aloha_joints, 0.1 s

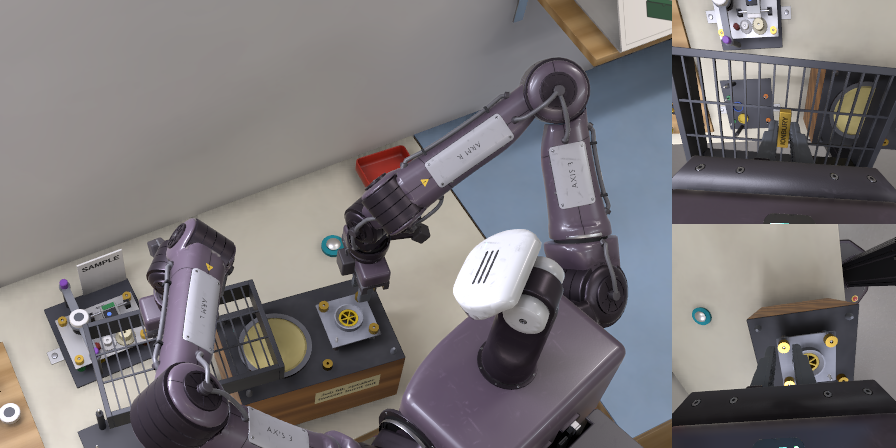R joints 136 24 -126 123 -56 27 121, 385 -88 196, -1 0 -100, -89 45 0, 21. L joints 139 36 -134 105 -69 33 -54, 485 216 245, 0 0 -100, -41 -91 0, 14. Torso joints 817. Base. Camera -234 713 1802, 38 -44 -82, -69 -72 7
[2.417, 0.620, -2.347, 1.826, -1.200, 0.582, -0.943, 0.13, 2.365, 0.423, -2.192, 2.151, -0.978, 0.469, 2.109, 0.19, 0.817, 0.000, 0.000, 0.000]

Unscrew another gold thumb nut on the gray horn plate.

[2.420, 0.620, -2.346, 1.825, -1.202, 0.585, -0.944, 0.00, 2.334, 0.418, -2.204, 2.152, -0.966, 0.432, 2.111, 0.19, 0.818, 0.000, 0.000, 0.000]
